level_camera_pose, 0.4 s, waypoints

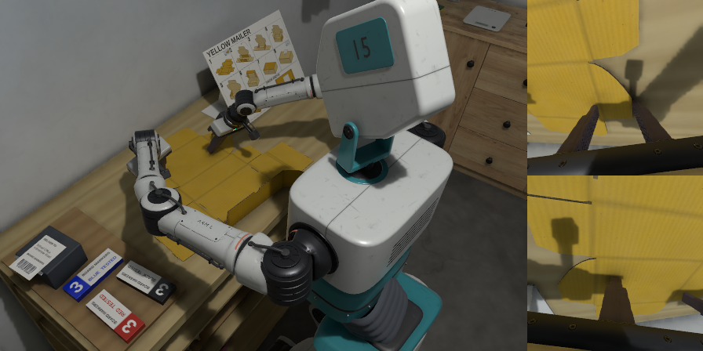R -172 1006 1145, -47 86 18, -66 -21 -72, 0. L -347 1000 1016, -16 89 43, -68 22 -70, 66. Base. Camera 1025, 0 70 71, 100 0 0
R457752536453586518434479428000 L413750504484589543432522430066 B500500500

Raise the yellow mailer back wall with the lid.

R456755536454587517434479428000 L415747506485589543433522430066
